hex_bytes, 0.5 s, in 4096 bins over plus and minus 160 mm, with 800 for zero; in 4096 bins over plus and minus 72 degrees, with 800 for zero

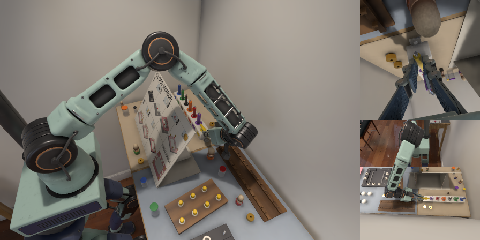R 125 653 581, -26 71 66, -93 0 -37, 12. Base. Camera 714, 0 70 71, 100 0 0

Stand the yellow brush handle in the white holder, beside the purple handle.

72980174F7768C1658F33800800800
